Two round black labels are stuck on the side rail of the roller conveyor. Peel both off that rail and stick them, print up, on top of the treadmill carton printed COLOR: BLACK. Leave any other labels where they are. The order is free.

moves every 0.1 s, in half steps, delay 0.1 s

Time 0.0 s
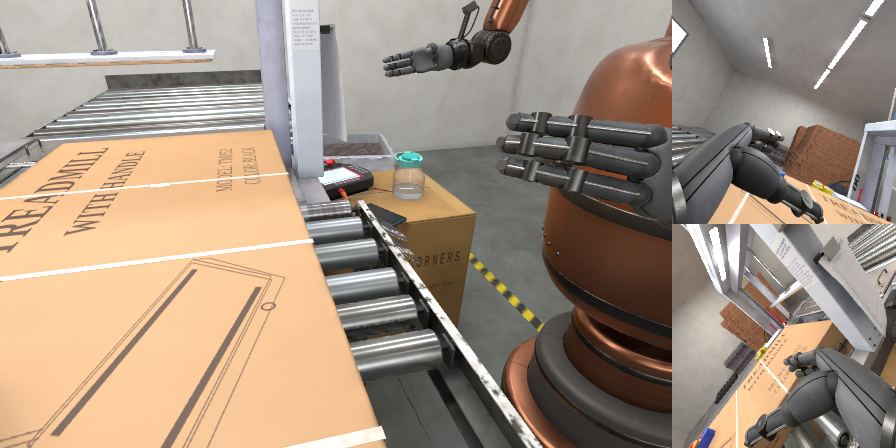C528 R536519472440498420422526557081t513490603i518589604m503590605r489590602e615448492 L535522320422504562558541570081t513510603i518411604m503411605r489410602e582468272

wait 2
Li501500500r500509501
Lm501500500r500536496
Li502500500m502500500r502554473
Lr502545457
Lr502522462
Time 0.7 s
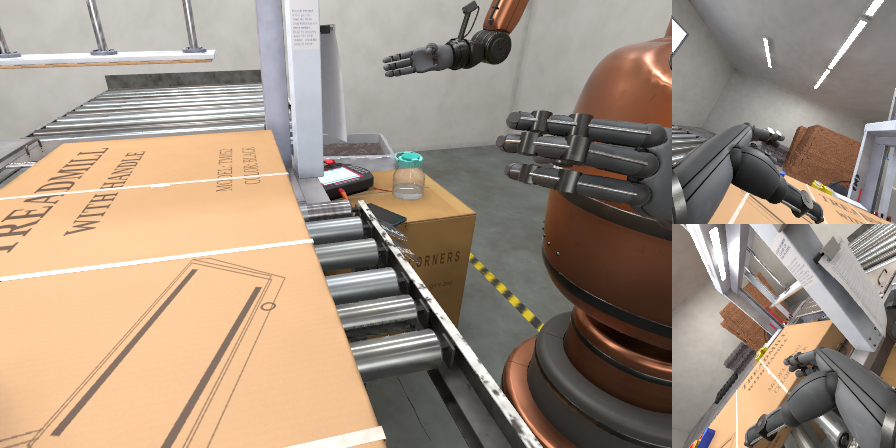C528 R536519472440498420422526557081t513490603i518589604m503590605r489590602e615448492 L535522320422504562558541570081t513510603i519411604m504411605r489445597e582468272

Lr501504480
Lr500501493
Lt500499500i500501500m500501500r500499495
L498504507501504498500t500488501i500515501m500512500
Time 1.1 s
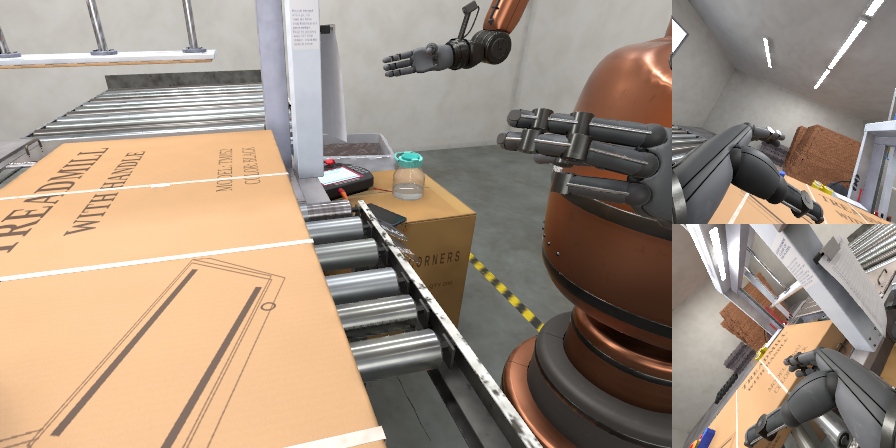C528 R536519472440498420422526557081t513490603i518589604m503590605r489590602e615448492 L535522320422504562558541570081t513511603i520411604m505411605r492467559e582468272

L494510516505512495500
L492518523510522491500t500486501i500513500m500512500
L489526530511528489500t500488500i500511500m500512500
L488530534512530484500t500487500i500512500m500512500
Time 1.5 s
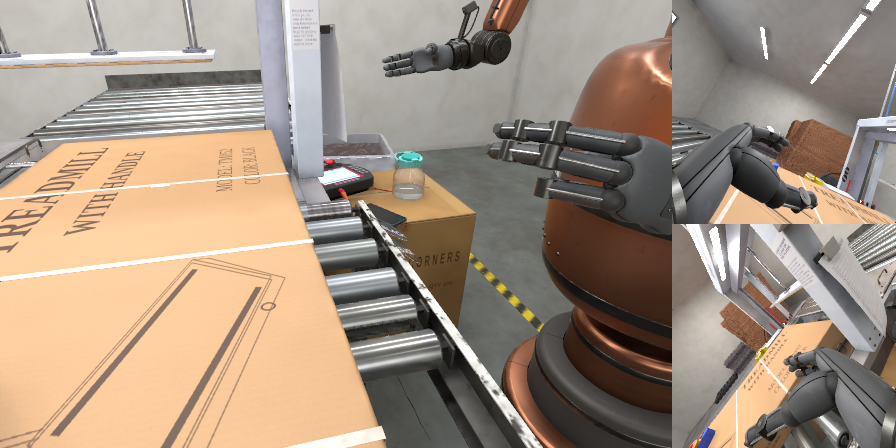C528 R536519472440498420422526557081t513490603i518589604m503590605r489590602e615448492 L534524324428504569566535566062t513499604i520426605m505422605r491466556e579469273

L489530536512530482500t500487500i500510500m500512500
L491530536510528483500t500495500i500505500m500505500
L495532535509528481500t500497500i500503500m500505500
L497532534509528479500t500501500i500501500m500501500
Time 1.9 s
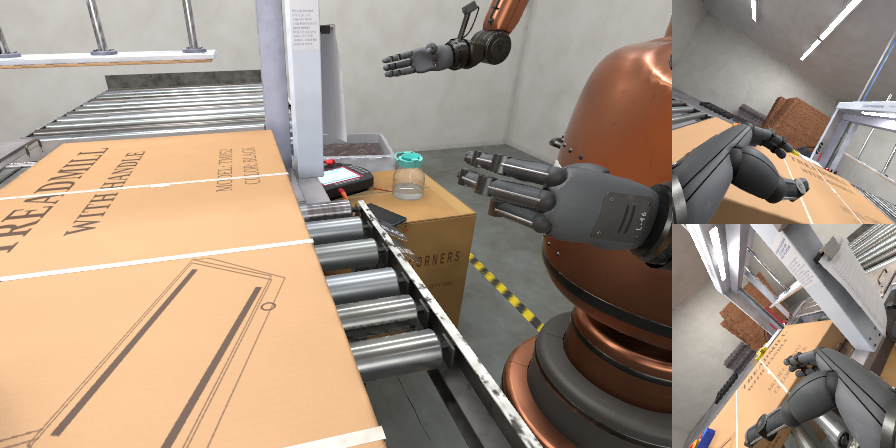C528 R536519472440498420422526557081t513490603i518589604m503590605r489590602e615448492 L532531332446505584583521552036t513485605i520438605m505436605r491466556e572469275

L496532532508528477500t500491499i500505499m500505499r500500499
L497532530508526475500t500499500i500501500m500501500r501500500
L498534532508526475500t501490498i500505499m500506499r500500499
L500534531506526476500t500502500i500498500m500500501r500500501
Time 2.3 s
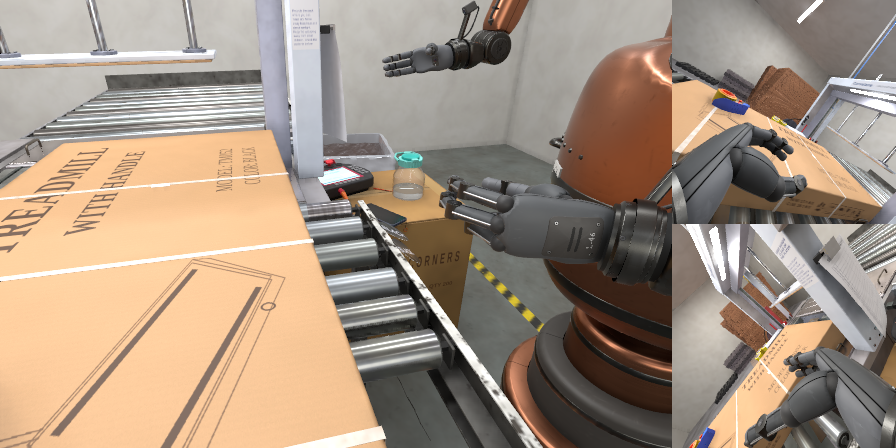C528 R536519472440498420422526557081t513490603i518589604m503590605r489590602e615448492 L531538340466506594594502534028t513481604i520441605m505439605r492466555e565470279

L501532529504524474500m500499500
L502530531503522472500
L504532530503522472500m500499500
L504532530503522472500
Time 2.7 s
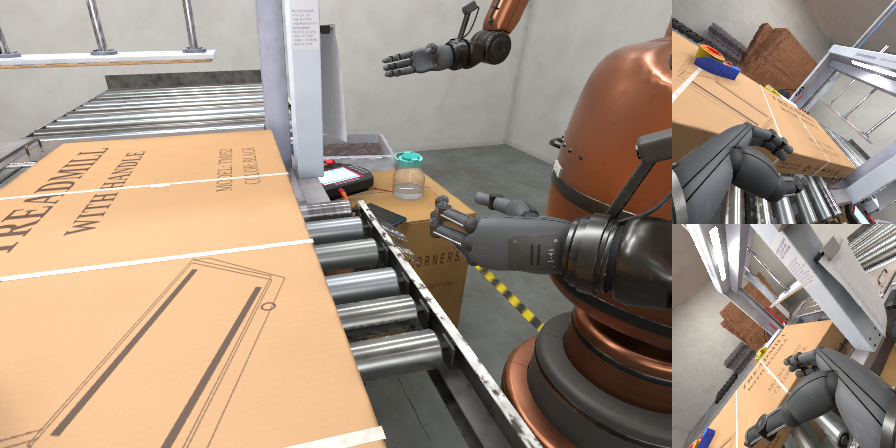C528 R536519472440498420422526557081t513490603i518589604m503590605r489590602e615448492 L532545347485507599597482516030t513482604i520440605m505439605r492466556e558470283

L504530530503522470500
L506530530500520469500
L508530531498520469500
L509528533498518469500
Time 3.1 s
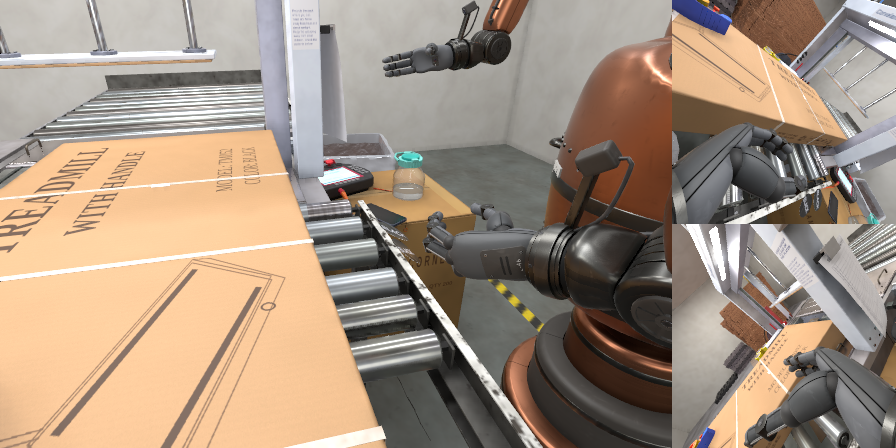C528 R536519472440498420422526557081t513490603i518589604m503590605r489590602e615448492 L534553353503506600592460500031t513482604i520439605m505439605r492466556e550470289

L507528533496518470500
L507526535494518469500
L508526539492516469500
L509526543492514469500
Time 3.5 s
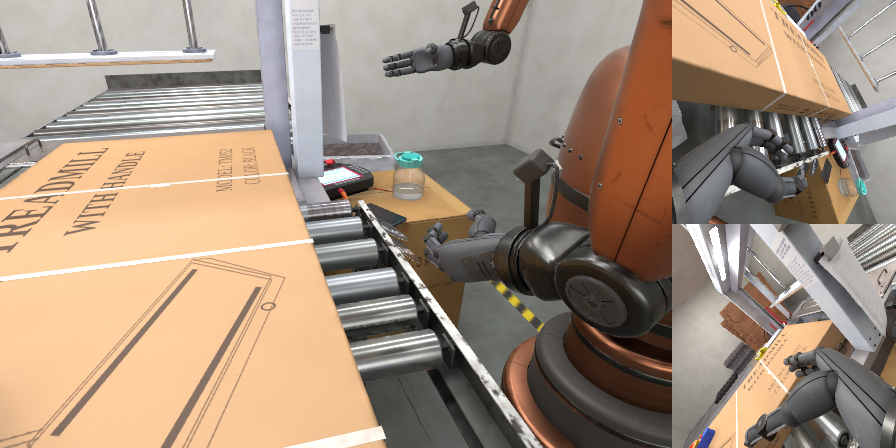C528 R536519472440498420422526557081t513490603i518589604m503590605r489590602e615448492 L536559361518506598579440489031t513482604i520439605m505439605r492466556e542470297

L510526547489512468500
L512524553486512469500
L512524561484510469500
L510524568485504473500
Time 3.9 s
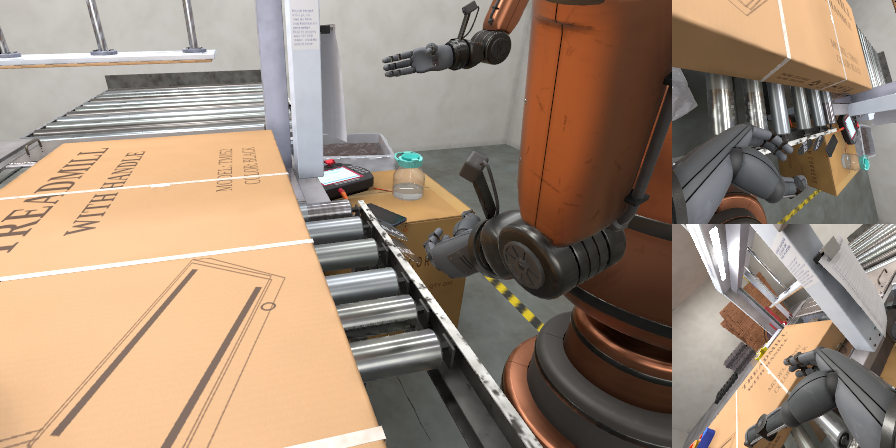C528 R536519472440498420422526557081t513490603i518589604m503590605r489590602e615448492 L538565372529508595561421488031t513482604i520439605m505439605r492466556e535470307

L509522572484500477500
L508522577483494484500
L506522579486488487500
L508522578489484489500
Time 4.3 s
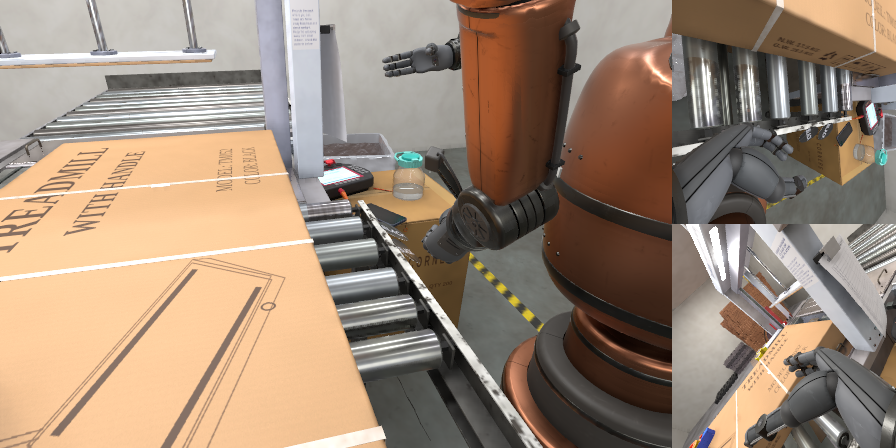C528 R536519472440498420422526557081t513490603i518589604m503590605r489590602e615448492 L540570388531513594545411498031t513482604i520439605m505439605r492466556e528472319

L512524577490478492500
L515528575495472495500
L520534569497468497500
L525538557500466500500
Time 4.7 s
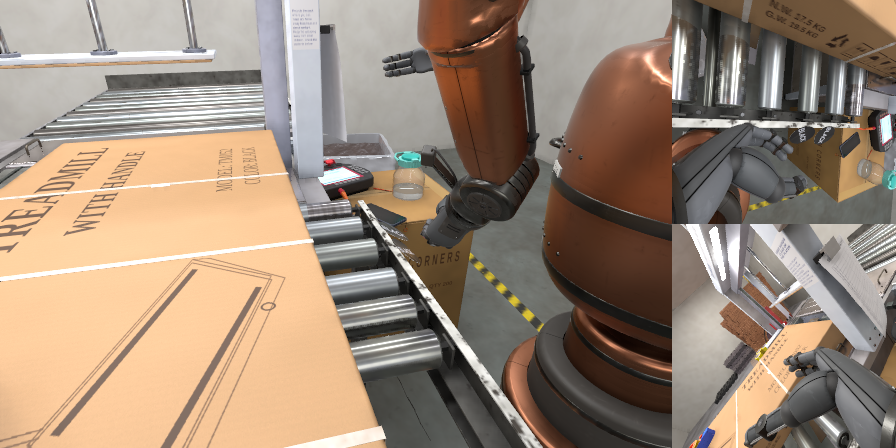C528 R536519472440498420422526557081t513490603i518589604m503590605r489590602e615448492 L542576405517517597538408510031t513482604i520439605m505439605r492466556e524480334

L533540545504464501500
L541538531511466503500
L546532517516468506500
L543522507518474506500
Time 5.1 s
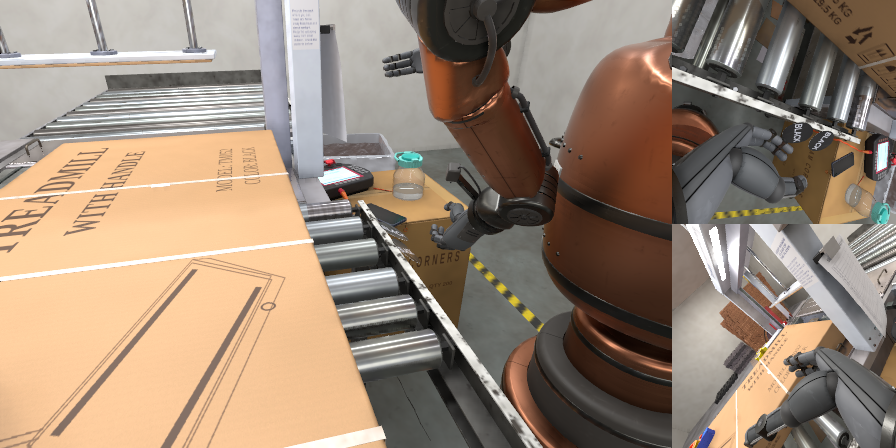C528 R536519472440498420422526557081t513490603i518589604m503590605r489590602e615448492 L549585416491514599535408516031t513482604i520439605m505439605r492466556e526499345

L535510501519482503500
L524502498515490502500
hold
hold
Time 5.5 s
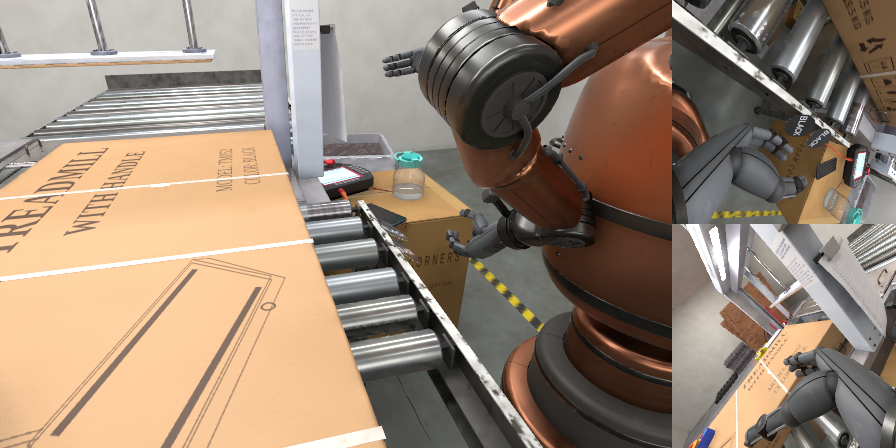C528 R536519472440498420422526557081t513490603i518589604m503590605r489590602e615448492 L556588416477500597536407509031t513482604i520439605m505439605r492466556e533515343

hold
R502504499 L500506500e502508493
R502518499e500520500 L500520500e502522493
R500534500e500536500 L500534500e501534498
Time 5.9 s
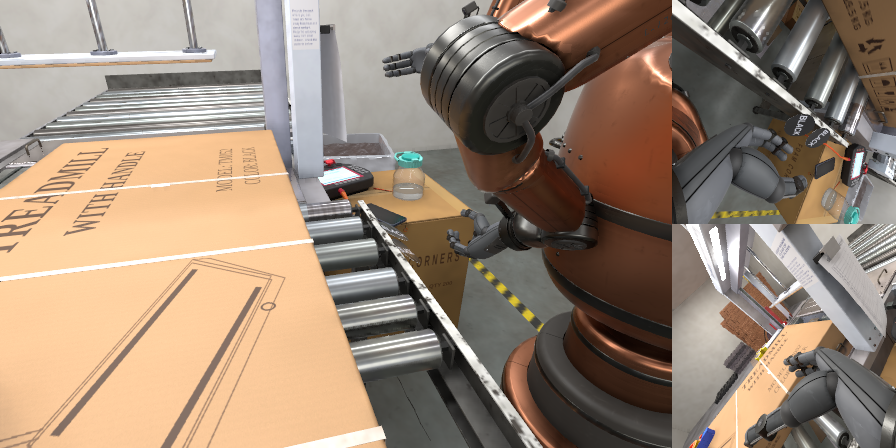C528 R536520472440498420422526557081t513490603i518589604m503590605r489590602e615448492 L556588416477500597536407509031t513482604i520439605m505439605r492466556e533515342

R500544500e498544501 L500542500e500542500
R500544500e500544500 L500544500e500542500
R500536500e502538499 L502538499e498538501
R500522500e501524498 L502522499e498526499
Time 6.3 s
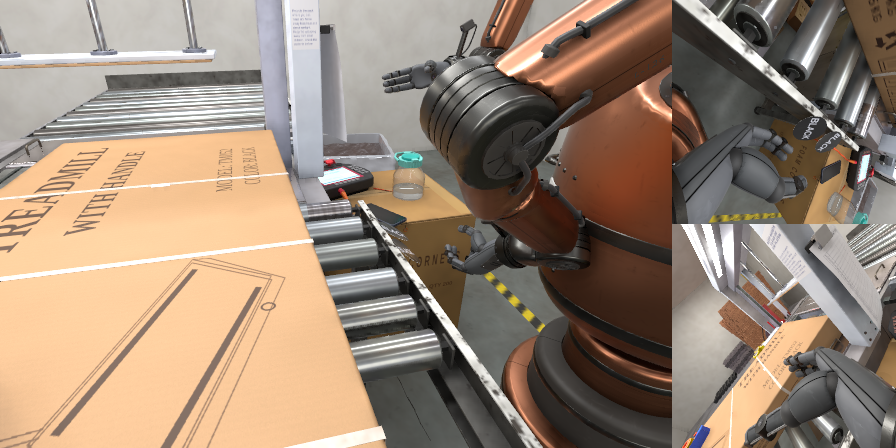C528 R536529472440498420422527557081t513490603i518589604m503590605r489590602e615457492 L556597416477500597536407509031t513482604i520439605m505439605r492466556e533524342

hold
hold
hold
hold
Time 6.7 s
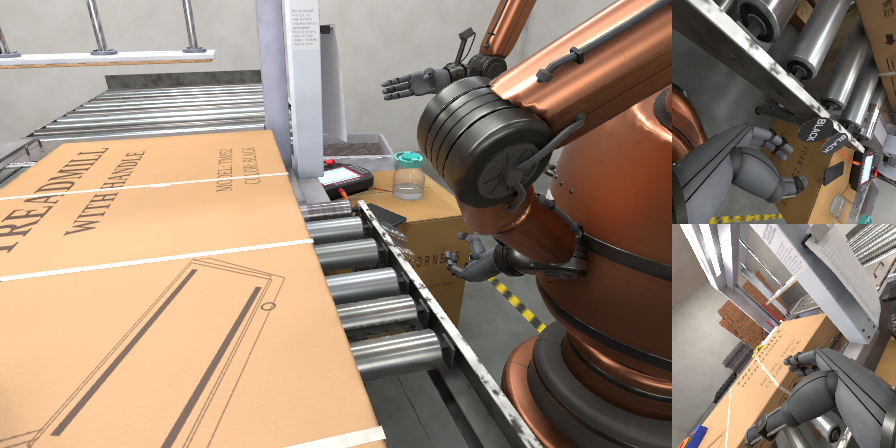C528 R536532472440498420422526557081t513490603i518589604m503590605r489590602e615460492 L556600416477500597536407509031t513482604i520439605m505439605r492466556e533528342

hold
L484514500501500504500
L465528501502502506500
L451540503502502508500
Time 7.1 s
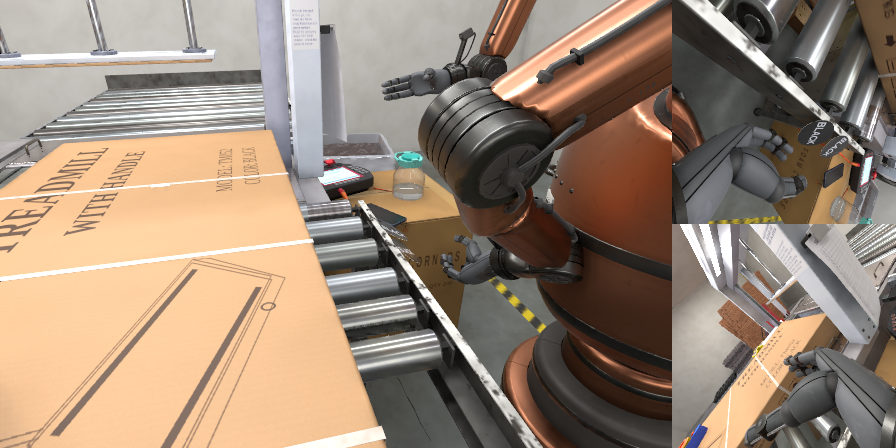C528 R536532472440498420422526557081t513490603i518589604m503590605r489590602e615460492 L553602416477499597538408508031t513482604i520439605m505439605r492466556e533528342

L442548507500502508500
L446542516500502508500
L455530526502500506500t500496500i500504500m500504500
L471516532
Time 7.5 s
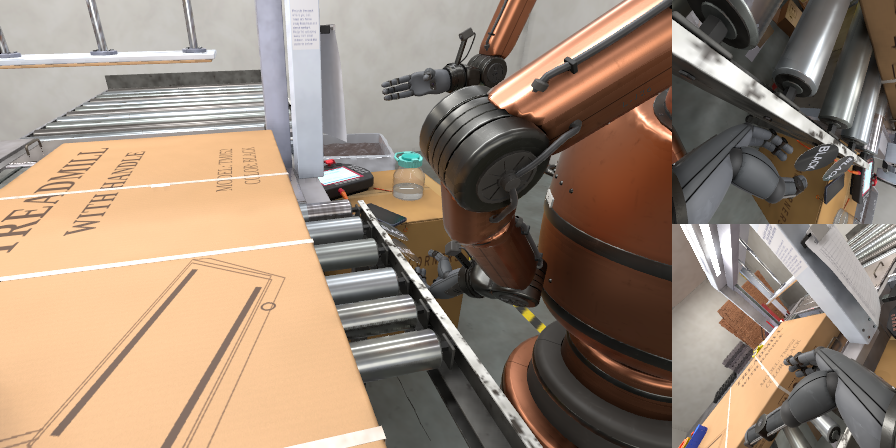C528 R536532472440498420422526557081t513490603i518589604m503590605r489590602e615460492 L542611419478497598544410506031t513482604i520439605m505439605r492466556e534530344

L484506535501500502500t500498500i500501500m500501500
L491500529t500496499i500501500m500502499r500500499
L495498522t500499500i500501500m500501500
L499498511t500497500i500501500m500503500
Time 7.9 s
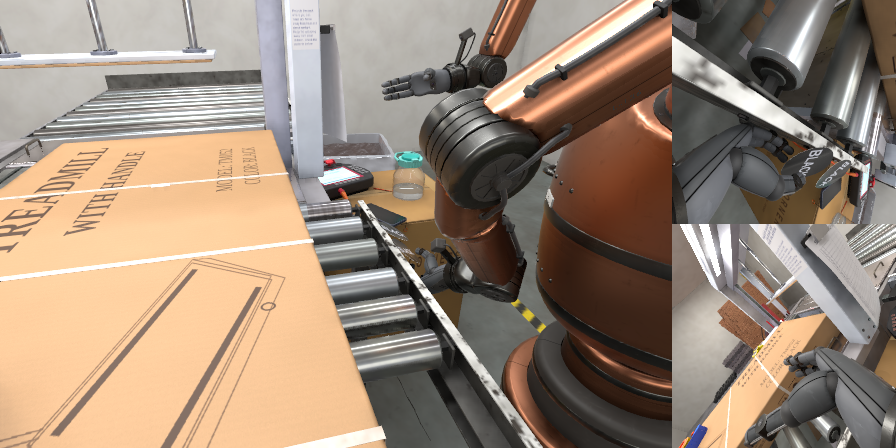C528 R536532472440498420422526557081t513490603i518589604m503590605r489590602e615460492 L538612426478495598545411506023t513478604i520442605m505442605r492466556e535532349

Lt500494499i500503500m500504499r500500498
L500500500t500501500i500499500m501500500r500500501
Lt500498500i500501500m500501500r500500501
Lt500499501i500503501m500503501
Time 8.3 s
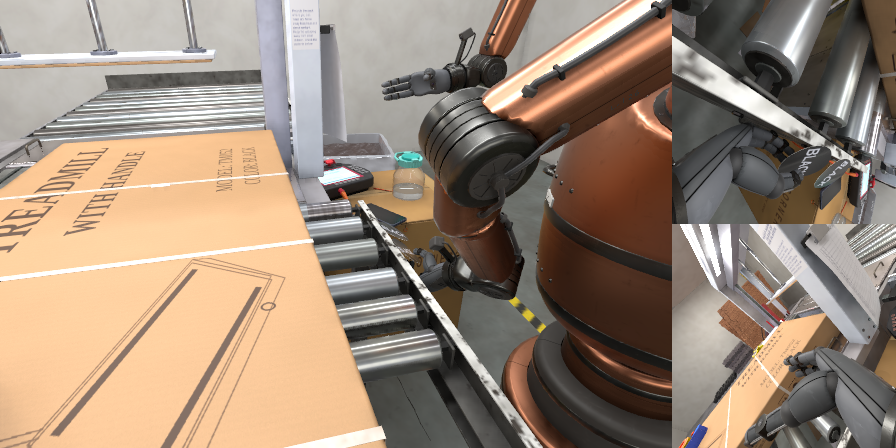C528 R536532472440498420422526557081t513490603i518589604m503590605r489590602e615460492 L538613427478496598544411506019t513475604i520443605m506445605r492466555e535531350

L500498500i500504500
Lt500497500i500505500m500505500
Lt500496500i500506500m500506500
Lt500496500m500505500
